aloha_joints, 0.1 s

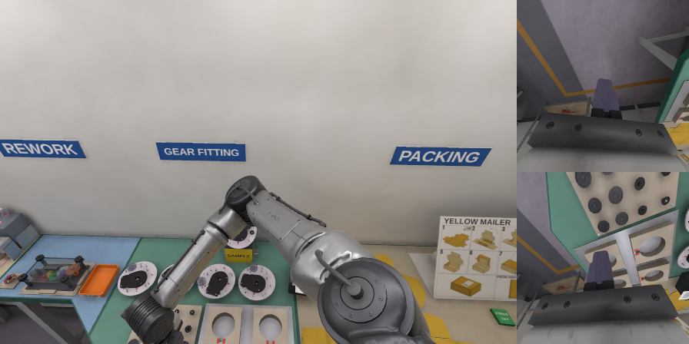R joints 59 61 -91 113 64 -71 67, 408 -309 165, 0 0 -100, -18 -98 0, 0. L joints 46 21 -63 88 50 -95 35, 515 88 165, 0 0 -100, -35 -94 0, 0. Torso joints 511. Base. Head -86 35. Camera 166 -88 877, 6 -81 -58, -100 -7 0
[0.810, 0.368, -1.101, 1.533, 0.868, -1.655, 0.609, 0.00, 1.021, 1.062, -1.585, 1.972, 1.114, -1.233, 1.170, 0.00, 0.511, 0.000, 0.000, 0.000, -1.500, 0.618]

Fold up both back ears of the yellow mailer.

[0.809, 0.369, -1.101, 1.536, 0.868, -1.655, 0.610, 0.00, 1.021, 1.062, -1.585, 1.972, 1.113, -1.233, 1.170, 0.00, 0.511, -0.031, -0.001, -0.133, -1.500, 0.618]
